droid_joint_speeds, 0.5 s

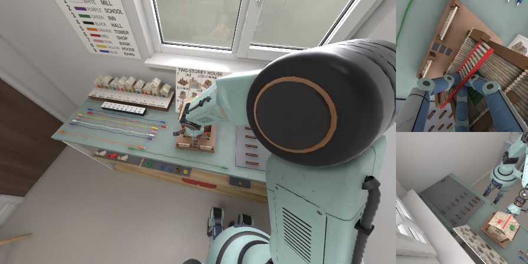R joints -41 25 112 -49 24 77, 419 317 895, 38 6 -92, 92 9 39, 3, tips 0 -13 147, 5 4 147, -7 4 147. Torso joints 244. Base. Camera 42 224 1478, 53 11 -84, 21 -98 0

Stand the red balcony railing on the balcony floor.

[-0.06, 0.08, -0.07, -0.06, 0.18, 0.04, 1.00, 0.000, 0.000, 0.000, 0.000, 0.000, 0.000, 0.000, 0.000, 0.000, 0.000, 0.000, 0.000, 0.000]
